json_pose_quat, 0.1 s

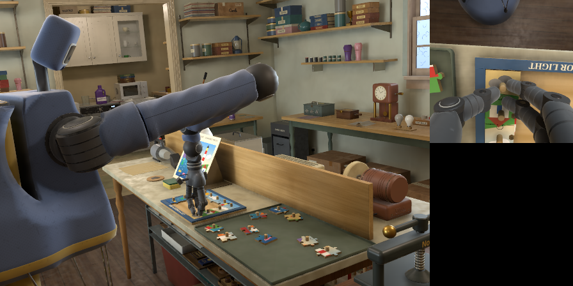R 606 22 40, 1 1 -100, 18 98 1, 5, tips 0 -14 176, 15 17 178, -15 11 177. Base. Camera -372 -1386 656, 60 78 -20, 78 -62 -8
{"arm": {"position": [0.606, 0.022, 0.040], "rotation": [0.005, 0.093, 0.996, 0.004], "gripper": 0.005, "thumb": [0.000, -0.014, 0.176], "index": [0.015, 0.017, 0.178], "middle": [-0.015, 0.011, 0.177]}, "base": [0.000, 0.000, 0.000]}

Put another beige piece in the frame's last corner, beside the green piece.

{"arm": {"position": [0.607, 0.021, 0.052], "rotation": [0.006, 0.093, 0.996, 0.005], "gripper": 0.022, "thumb": [0.000, -0.024, 0.177], "index": [0.015, 0.025, 0.179], "middle": [-0.015, 0.018, 0.178]}}
